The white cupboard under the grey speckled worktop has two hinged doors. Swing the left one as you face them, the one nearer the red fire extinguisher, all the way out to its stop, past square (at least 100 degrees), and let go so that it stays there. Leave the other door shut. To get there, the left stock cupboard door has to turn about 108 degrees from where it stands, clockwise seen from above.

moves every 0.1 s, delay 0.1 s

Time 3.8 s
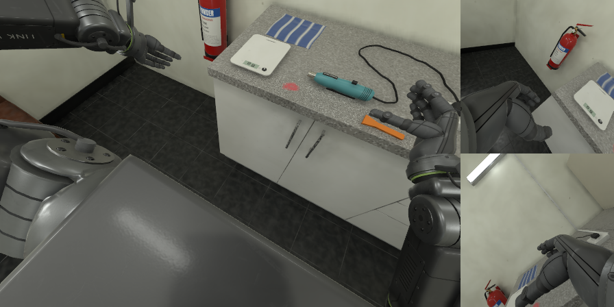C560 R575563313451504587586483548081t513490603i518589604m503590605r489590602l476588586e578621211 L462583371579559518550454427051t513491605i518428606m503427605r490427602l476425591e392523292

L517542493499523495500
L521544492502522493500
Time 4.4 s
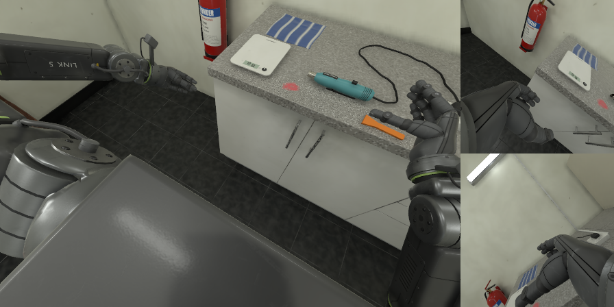C560 R575563312451504587586483548081t513490603i518589604m503590605r489590602l476588586e578621211 L473605367586549488514454412053t513493605i518428606m503427605r490427602l476425591e392537302

L528534490511509492500
L525529491510506494500
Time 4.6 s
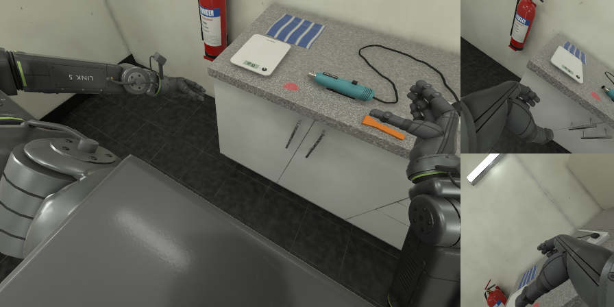C560 R575563312451504587586483548081t513490603i518589604m503590605r489590602l476588586e578621211 L479612365588545484505459409053t513493605i518428606m503427605r490427602l476425591e393545306

L524526491509504494500
L523523492508503495500
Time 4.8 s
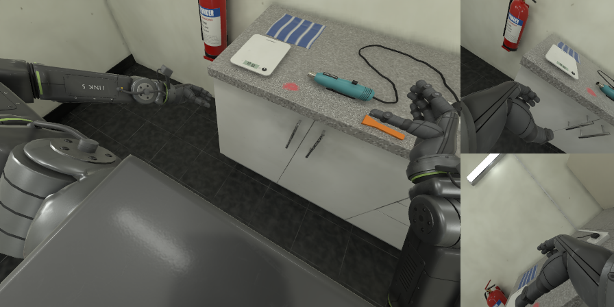C560 R575563312451504587586483548081t513490603i518589604m503590605r489590602l476588586e578621211 L482615364589543484501463407053t513493605i518428606m503427605r490427602l476425591e395550308

L523520493507501496500
L523519493507500497500
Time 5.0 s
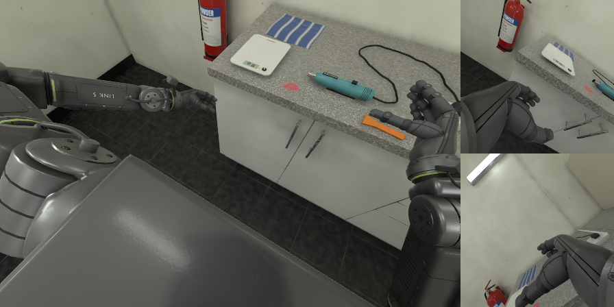C560 R575563312451504587586483548081t513490603i518589604m503590605r489590602l476588586e578621211 L487620363590540484497468405053t513493605i518428606m503427605r490427602l476425591e396555310

L523519493507499497500
L530523491507498498500
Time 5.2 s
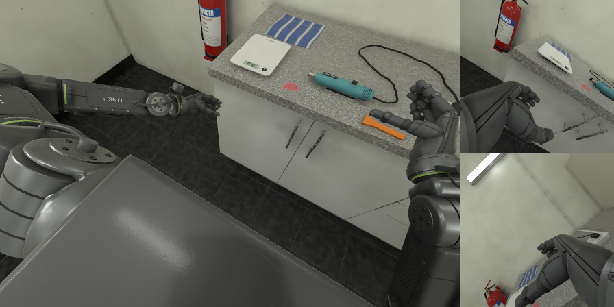C560 R575563312451504587586483548081t513490603i518589604m503590605r489590602l476588586e578621211 L491623362591539485497472404053t513493605i518428606m503427605r490427602l476425591e398559312

L541528489508495498500
L552531487507491500500e535542522
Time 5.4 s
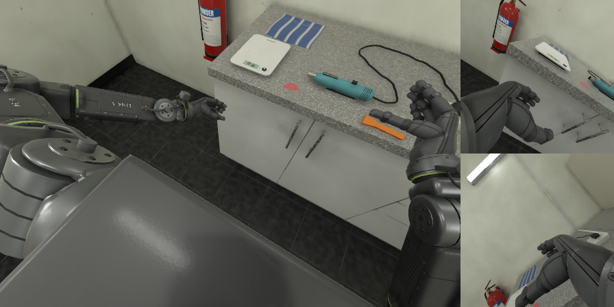C560 R575563312451504587586483548081t513490603i518589604m503590605r489590602l476588586e578621211 L496627361592538488497476403053t513493605i518428606m503427605r490427602l476425591e400563313

R501500499 L558532486506488502500e544542525
L562530486503485505500e554538529
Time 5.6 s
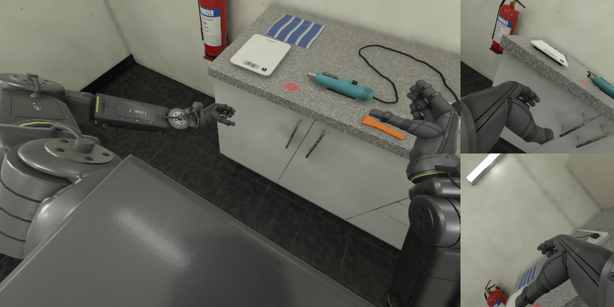C560 R575563312451504587586483548081t513490603i518589604m503590605r489590602l476588586e578621211 L502631360592537492500479402053t513493605i518428606m503428605r490427602l476425591e405570317

L564527486500483507500e567530534
L563523487498482508500e576520536
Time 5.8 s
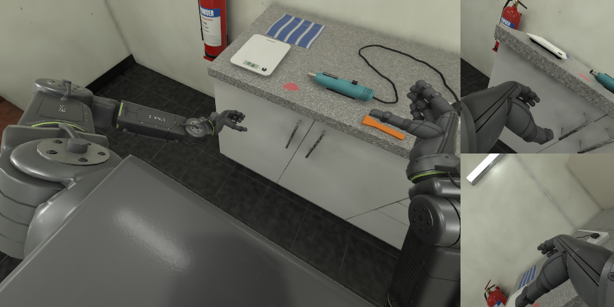C560 R575563312451504587586483548081t513490603i518589604m503590605r489590602l476588586e578621211 L515638357592539503511481402053t513493605i518428606m503428605r490427602l476425591e413577321

L559518489497483509500e579513532
L550513492497485508500e572508524
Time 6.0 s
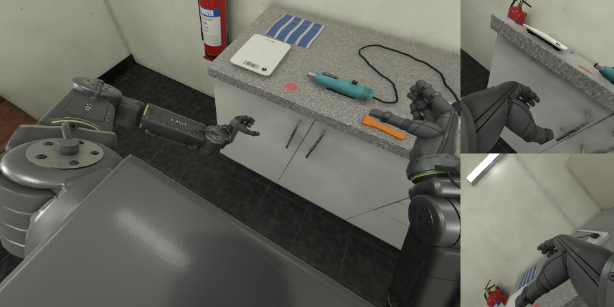C560 R575563312452504587586483548081t513490603i518589604m503590605r489590602l476588586e578621211 L523641356590542509519481404053t513493605i518428606m503428605r490427602l476425591e424581327

L541509493497488507500e560506515
L529505495498491505500e542503509
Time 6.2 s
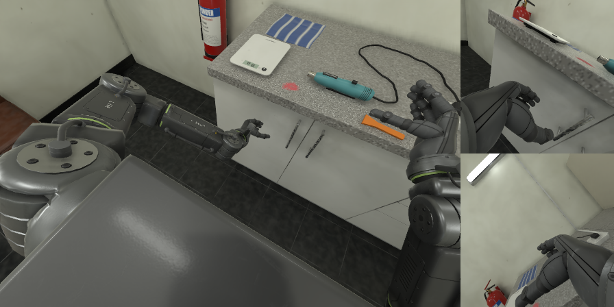C560 R575563312452504587586483548081t513490603i518589604m503590605r489590602l476588586e578621211 L531644355587547516528480406053t513493605i518428606m503428605r490427602l476425591e436583331

hold
hold
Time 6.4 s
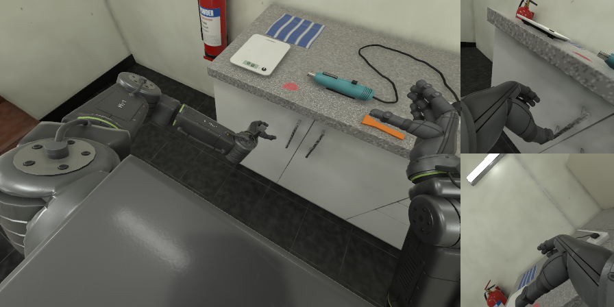C560 R575563312451504587586483548081t513490603i518589604m503590605r489590602l476588586e578621211 L537645354584550521535480409053t513493605i518428606m503428605r490427602l476425591e444583333

hold
hold
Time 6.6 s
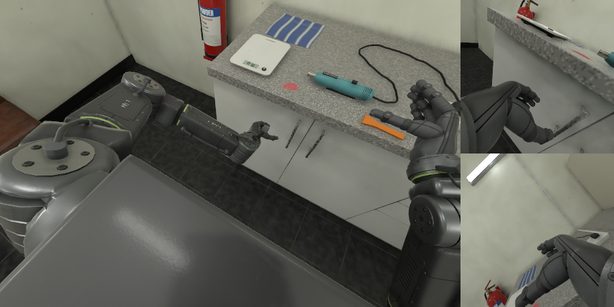C560 R575563312451504587586483548081t513490603i518589604m503590605r489590602l476588586e578621211 L538645354583551522536480409053t513493605i518428606m503428605r490427602l476425591e447584334

L509502499500497500500t500497500i500503500m500503500r500503500l500505500e515501501
L520505499500494500500t500495500i500504500m500505500r500505500l500506500e532502502
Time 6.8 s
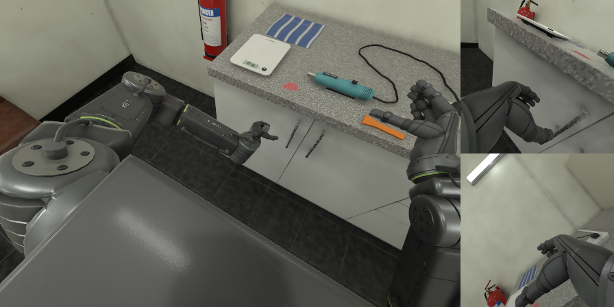C560 R575563312451504587586483548081t513490603i518589604m503590605r489590602l476588586e578621211 L538645354583551522537480409053t513493605i518428606m503428605r490427602l476425591e447584334

L531509500501490500500i500504500m500505500r500505500l500506500e550503501
L537511502501488500500t500496500i500504500m500505500r500505500l500506500e561502499
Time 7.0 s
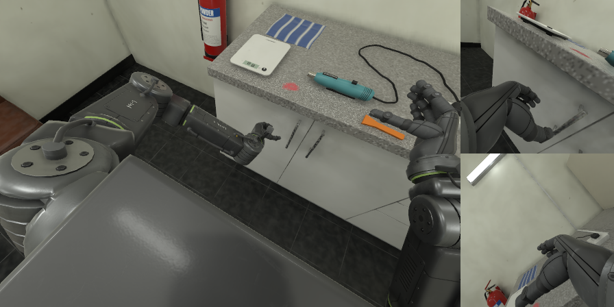C560 R575563312451504587586483548081t513490603i518589604m503590605r489590602l476588586e578621211 L542647354582551525540480411047t513490605i518431606m503431605r490431602l477430591e451584334

L541511505502486500500t500496500i500505500m500505500r500505500l500506500e565504493
L541511507502486500500t500496500i500505500m500505500r500505500l500506500e565503488
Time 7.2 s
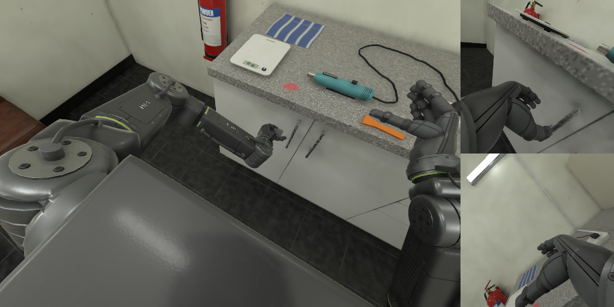C560 R575563312451504587586483548081t513490603i518589604m503590605r489590602l476588586e578621211 L548649355581550531546480413042t513488605i518433606m503434605r490434602l477434592e460584334

L538510509501488500500t500496500i500505500m500505500r500505500l500506500e559501486
L534508510501490500500t500496500i500506500m500505500r500505500l500506500
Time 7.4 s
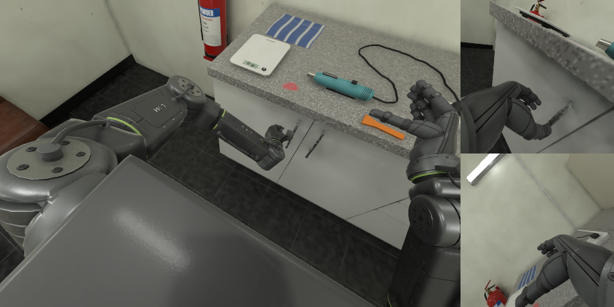C560 R575563312451504587586483548081t513490603i518589604m503590605r489590602l476588586e578621211 L555651357578550538553481417037t513486605i518436606m503437605r490437602l477437591e471585332

L527506510t500496500i500506500m500505500r500505500l500505500
L519504508t500495500i500506500m500505500r500505500l500505500
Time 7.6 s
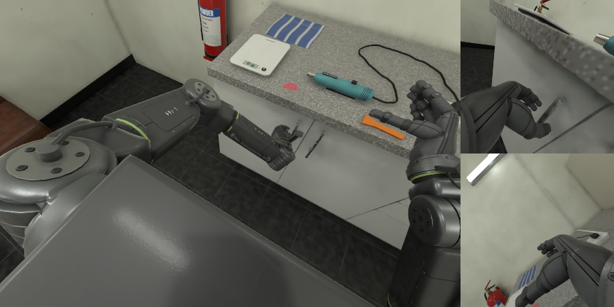C560 R575563312452504587586483548081t513490603i518589604m503590605r489590602l476588586e578621211 L559652358576550541556481419033t513484605i518438606m503439605r490439602l477440592e480585330

L511503505t499495500i500506500m500505500r500505500l500505500
Lt499495500i500506500m500505500r500505500l500505500
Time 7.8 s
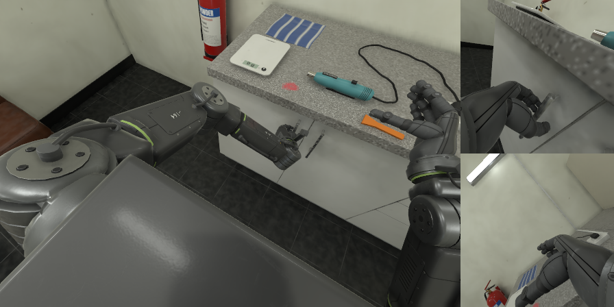C560 R575563312451504587586483548081t513490603i518589604m503590605r489590602l476588586e578621211 L563653360575550544558482421027t513482605i518442606m504442605r490442602l476443592e484586328

L502501501t500495500i500506500m500505500r500505500l500505500
Lt500495500i500506500m500505500r500500499l500505500
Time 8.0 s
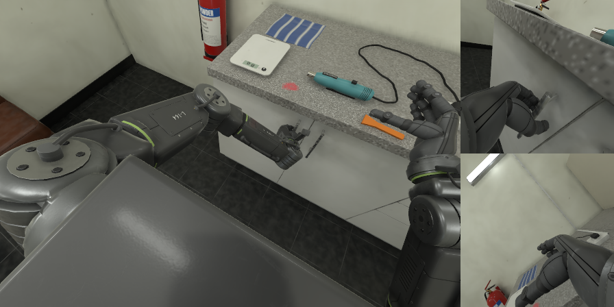C560 R575563312451504587586483548081t513490603i518589604m503590605r489590602l476588586e578621211 L564654361575550544558482421019t512478605i518447606m504446605r490445602l476447592e485587327

L502500500t500495500i500506500m500505500r500499500l500505500
Lt500494500i500507500m500505500l501505500
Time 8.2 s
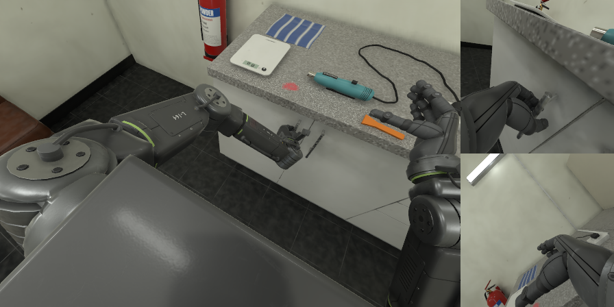C560 R575563312451504587586483548081t513490603i518589604m503590605r489590602l476588586e578621211 L565654361575550544558482421014t513476605i518449606m504448605r489446602l476450592e486587327

L501500500t500494500i500507500m500505500l501505500
Lt500494500m500506500
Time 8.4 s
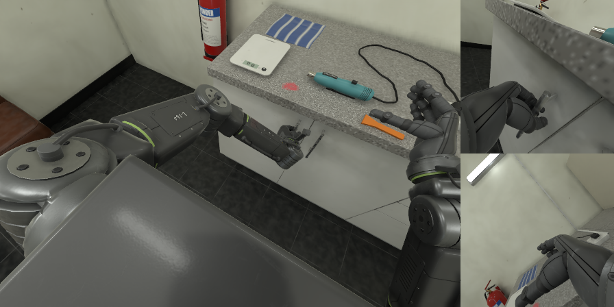C560 R575563312451504587586483548081t513490603i518589604m503590605r489590602l476588586e578621211 L565654361575550544558482421006t513472605i518454606m504452606r489444603l477453592e486587327

Lt500494500m500506500l500502500
Lt500494499
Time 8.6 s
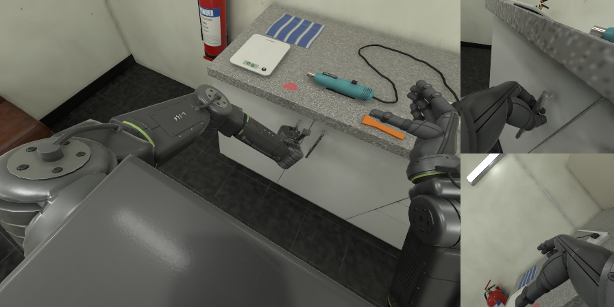C560 R575563312451504587586483548081t513490603i518589604m503590605r489590602l476588586e578621211 L565654361575550544558482421000t513469605i518457606m504455606r489444603l477456592e486587327

Lt500497499i500504499m500501499r500501500l500504500
Lt501490496i499509497m500501498r500502499
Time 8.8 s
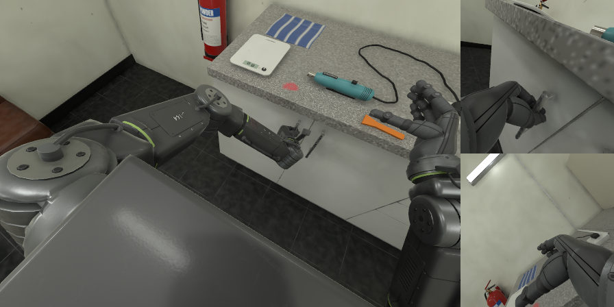C561 R575563312451504587586483548081t513490603i518589604m503590605r489590602l476588586e578621211 L565654361575550543558482421000t513467605i518457606m504458606r489444603l477456592e486587327

L497499495t502485493i499512495m500503497r500503499
L492499489500503500500t502488495i499510496m500502498
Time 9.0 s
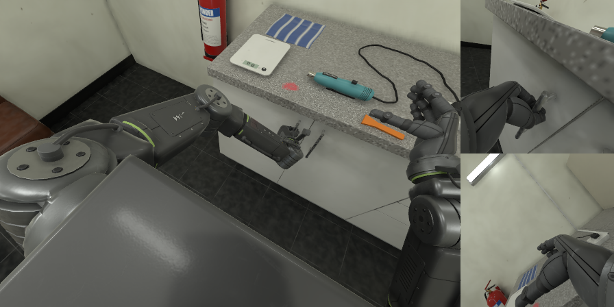C560 R575563312451504587586483548081t513490603i518589604m503590605r489590602l476588586e578621211 L565654361575550543558482421000t512465604i518458605m503458605r489445602l477459592e486587327

L486499482500506500500t502488495i498511496m500502499
L479499475500508500500
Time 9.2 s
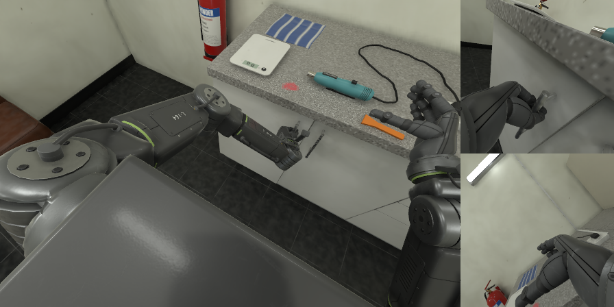C561 R575563312451504587586483548081t513490603i518589604m503590605r489590602l476588586e578621211 L564654359576550542557482420000t513464603i520459605m503458604r489445602l477460592e485587327

L472500468499510501500t502487495i497512495m500503499
L465500462499512502500t503486494r500503499
